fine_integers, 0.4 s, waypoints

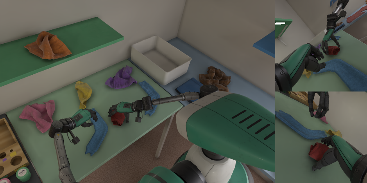R 569 -11 28, 18 15 -97, 78 58 23, 96, tips 15 -9 124, 21 103 125, 4 102 125, -13 103 121, -28 101 104. L 595 141 93, 6 -50 -86, -13 85 -51, 14, tips 15 -32 124, 21 -61 125, 4 -62 125, -13 -62 122, -28 -64 109. Base. Camera 12 437 1015, 48 -50 -72, -65 -76 9
56856,-1116,2755,13616,27043,3260,9600,1480,-894,12401,2146,10277,12518,383,10217,12532,-1296,10295,12114,-2778,10130,10397,59525,14108,9301,-2184,30002,-8187,1426,1466,-3198,12420,2113,-6081,12494,385,-6167,12531,-1275,-6150,12173,-2798,-6361,10918,0,0,0

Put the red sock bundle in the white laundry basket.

56862,-1106,2820,13614,27040,3264,8890,1488,-614,12419,2142,9973,12539,383,9991,12530,-1296,9995,12114,-2778,10030,10498,59527,14100,9300,-2182,30001,-8187,1406,1477,-3193,12418,2109,-6001,12493,387,-6174,12528,-1272,-6071,12169,-2786,-6281,10915,9,-6,0
